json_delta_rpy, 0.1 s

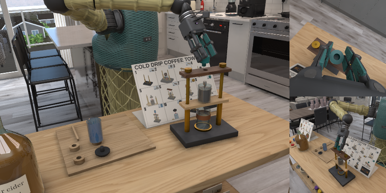R 857 -192 346, 62 2 -79, 5 -100 1, 39. Camera 1494 -893 571, -77 51 -38, 56 82 -5

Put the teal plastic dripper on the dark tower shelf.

{"arm": {"position": {"x": 0.5, "y": 2.0, "z": -1.2}, "grip": 0.27}}
